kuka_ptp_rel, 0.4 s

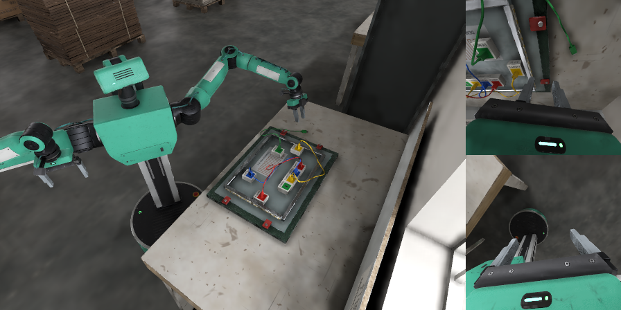R joints 123 65 -80 131 -51 109 -106, 333 -275 299, 0 0 -100, 0 -100 0, 110. L joints 66 133 -79 95 113 -61 159, 186 820 137, 35 12 -93, -32 95 0, 38. Torso joints 587. Base. Camera 1141 92 1053, -66 23 -72, 36 93 -3

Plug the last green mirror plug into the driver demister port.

L: PTP_REL {A1 3.52, A2 3.00, A3 -6.83, A4 1.29, A5 -3.32, A6 13.77, A7 9.13}
